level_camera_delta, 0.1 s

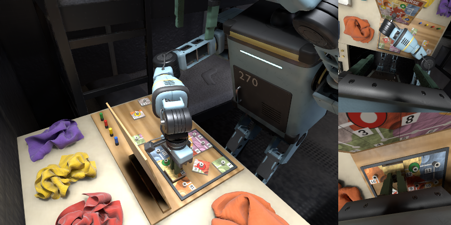R 25 589 462, 0 100 0, -54 0 84, 13. L 62 159 558, 0 100 0, -54 0 84, 110. Base. Camera 637, 0 61 79, 100 -1 0

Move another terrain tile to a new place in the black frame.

R499500500500499500494 L500500500 B500500500
